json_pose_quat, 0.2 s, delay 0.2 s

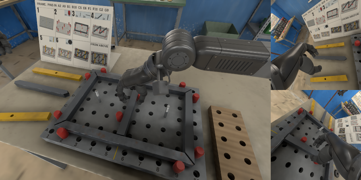R 408 13 92, -1 0 -100, 28 96 -1, 34, tips 15 22 125, 24 71 126, 7 71 125, -10 41 64, -22 40 58. L 463 390 233, 0 0 -100, -96 -29 0, 40, tips 15 -19 125, 24 -74 125, 6 -74 126, -10 -40 66, -22 -39 59. Base. Head 0 41. Camera 142 2 440, 67 0 -74, 0 -100 0
{"right": {"position": [0.408, 0.013, 0.092], "rotation": [0.007, -0.141, -0.990, 0.002], "gripper": 0.034, "thumb": [0.015, 0.022, 0.125], "index": [0.024, 0.071, 0.126], "middle": [0.007, 0.071, 0.125], "ring": [-0.010, 0.041, 0.064], "little": [-0.022, 0.040, 0.058]}, "left": {"position": [0.463, 0.390, 0.233], "rotation": [0.001, -0.802, 0.597, 0.001], "gripper": 0.040, "thumb": [0.015, -0.019, 0.125], "index": [0.024, -0.074, 0.125], "middle": [0.006, -0.074, 0.126], "ring": [-0.010, -0.040, 0.066], "little": [-0.022, -0.039, 0.059]}, "base": [0.000, 0.000, 0.000], "head": [0.000, 0.709]}

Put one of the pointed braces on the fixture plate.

{"right": {"position": [0.431, -0.051, 0.129], "rotation": [0.059, -0.259, -0.964, -0.007], "gripper": 0.060, "thumb": [0.015, 0.009, 0.125], "index": [0.024, 0.084, 0.126], "middle": [0.007, 0.084, 0.125], "ring": [-0.010, 0.040, 0.065], "little": [-0.021, 0.039, 0.060]}, "left": {"middle": [0.006, -0.075, 0.126], "little": [-0.021, -0.039, 0.059]}, "head": [0.002, 0.709]}
